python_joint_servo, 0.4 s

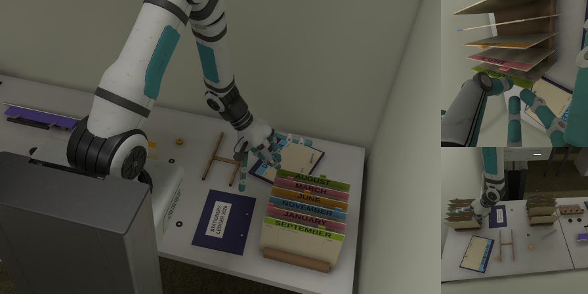R joints 16 40 124 -84 39 33, 446 -272 195, -3 -64 -77, 87 36 -33, 16, tips 0 -16 146, 113 -37 129, 9 13 147, -9 13 147, -106 -35 136. Torso joints 836. Base. Camera -487 -351 1135, 70 18 -69, 27 -96 2
arm.servo_j([0.279, 0.702, 2.159, -1.459, 0.673, 0.579])
arm.gripper.move(0.016)
arm.move_thumb(0.000, -0.016, 0.146)
arm.move_index(0.113, -0.037, 0.129)
arm.move_middle(0.009, 0.013, 0.147)
arm.move_ring(-0.009, 0.013, 0.147)
arm.move_little(-0.106, -0.035, 0.136)
torso.move(0.836)
base.move(0.000, 0.000, 0.000)

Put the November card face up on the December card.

arm.servo_j([0.468, 0.561, 2.281, -1.517, 0.484, 0.737])
arm.move_thumb(0.000, -0.016, 0.147)
arm.move_index(0.113, -0.037, 0.128)
arm.move_ring(-0.010, 0.013, 0.147)
arm.move_little(-0.109, -0.036, 0.132)
